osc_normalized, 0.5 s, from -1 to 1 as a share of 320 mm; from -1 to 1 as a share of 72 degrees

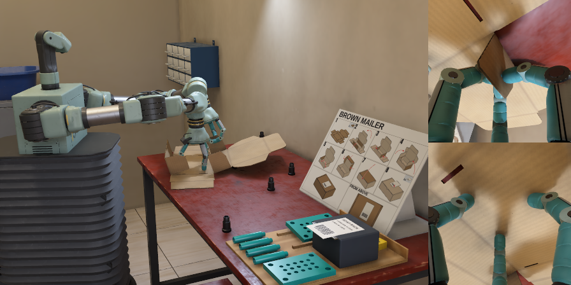R 539 70 17, 1 0 -100, -50 86 0, 75, tips 0 -45 147, 41 24 146, -38 23 146. L 613 229 60, 32 -13 -94, 1 99 -13, 0, tips 0 13 132, 5 -2 133, -5 -2 132. Base. Camera 626 -1773 604, -1 96 -26, 100 0 -3

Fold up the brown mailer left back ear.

[-0.001, -0.001, 0.001, 0.000, 0.000, 0.000, -0.18, 0.000, 0.000, 0.000, -0.007, -0.007, 0.003, 0.000, 0.000, 0.000, -0.124, -0.036, -0.049, 0.028, -0.040, 0.195, 0.81, 0.000, 0.000, 0.000, 0.000, 0.000, 0.000, 0.000, 0.000, 0.000, 0.000, 0.000, 0.000]
